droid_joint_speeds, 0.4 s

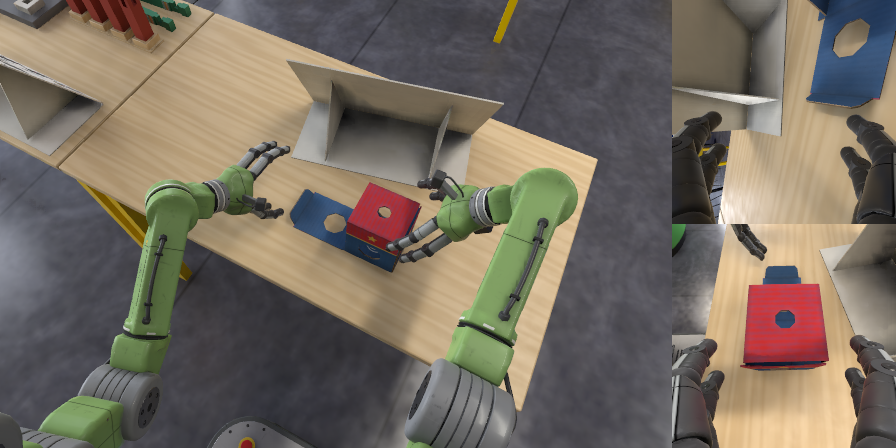R joints 2 33 52 17 80 -123 48, 654 -61 157, 2 61 -79, 100 -1 1, 126, tips 18 -73 146, 18 73 147, -18 73 147, -18 -73 147. L joints 16 -5 28 90 52 -77 6, 646 242 96, 79 -25 -56, -60 -14 -79, 122, tips 18 69 146, 18 -69 146, -18 -69 147, -18 69 146. Torso joints 652. Base. Camera 254 -95 851, 42 20 -89, 45 -89 1

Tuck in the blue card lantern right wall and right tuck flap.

[0.00, 0.01, 0.00, -0.01, 0.00, 0.00, 0.01, 0.00, 0.000, 0.000, 0.000, 0.000, 0.000, 0.000, 0.000, 0.000, 0.000, 0.000, 0.000, 0.000, 0.02, -0.01, -0.01, 0.00, 0.03, 0.04, -0.07, 0.03, 0.000, 0.000, 0.000, 0.000, 0.000, 0.000, 0.000, 0.000, 0.000, 0.000, 0.000, 0.000, 0.000, 0.000, 0.000, 0.000]
